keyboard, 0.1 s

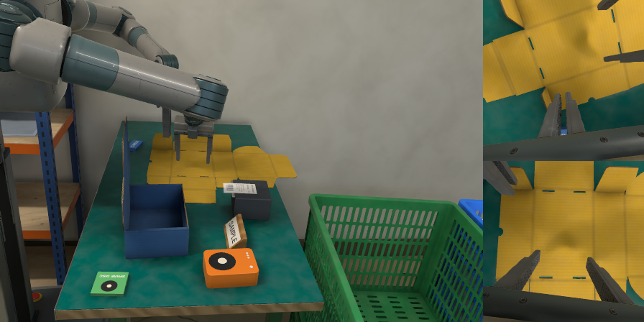R -116 641 1351, -1 96 28, 100 1 -1, 96. L -230 604 1471, 2 100 -3, -5 -2 -100, 9. Base. Camera 695, 4 43 90, 100 -9 0

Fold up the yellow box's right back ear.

R> d6 r1 s5 k1 e4 j1 x8 L> d5 f1 k1 e4 z7
